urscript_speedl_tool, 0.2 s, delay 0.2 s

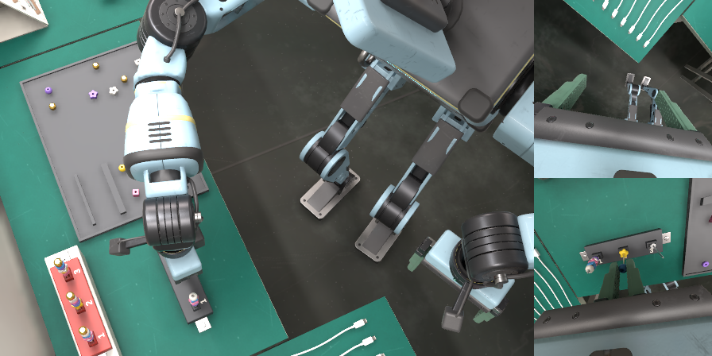R -99 1196 349, 0 100 -1, -42 1 91, 13. L 314 1044 268, 0 100 0, -77 0 64, 110. Base. Camera 2099, 4 92 39, 100 -4 0

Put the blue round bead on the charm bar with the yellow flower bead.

speedl(in_tool([-0.001, 0.003, 0.014, 0.00, 0.00, 0.00]), a=5) # right
rq_move(231) # right
speedl(in_tool([0.000, 0.000, 0.000, 0.00, 0.00, 0.00]), a=5) # left
rq_move(0) # left
set_base([0.000, 0.000, 0.00])
